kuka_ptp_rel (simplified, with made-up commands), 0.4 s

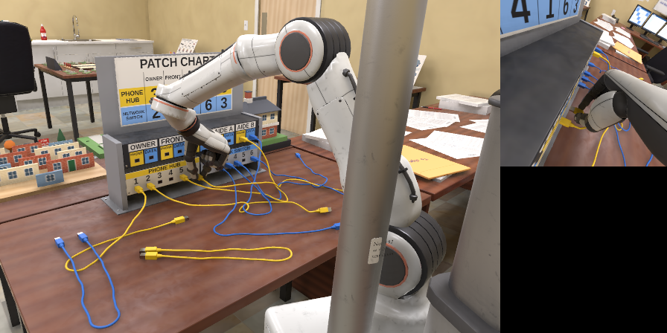R joints -33 27 89 -65 75 102, 681 229 75, 22 11 -97, 41 -91 -1, 2, tips 23 48 177, 23 79 178, 9 64 88, -14 61 79, -31 59 72. Torso joints 330. Base. Camera -389 388 508, 90 -26 -36, -27 -96 2

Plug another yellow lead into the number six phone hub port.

PTP_REL {A1 -0.24, A2 0.64, A3 -1.00, A4 -0.23, A5 1.37, A6 0.07}
GRIP(0.0)
